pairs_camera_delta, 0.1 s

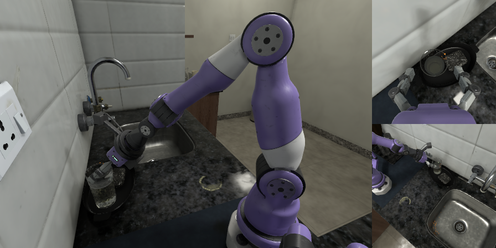R -212 116 490, -68 54 49, 30 -41 86, 82. Camera 442, 0 -90 -43

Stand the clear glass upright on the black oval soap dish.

position x=+23 y=-32 z=-23 rotation rx=-0.5 ry=+0.6 rz=-1.4
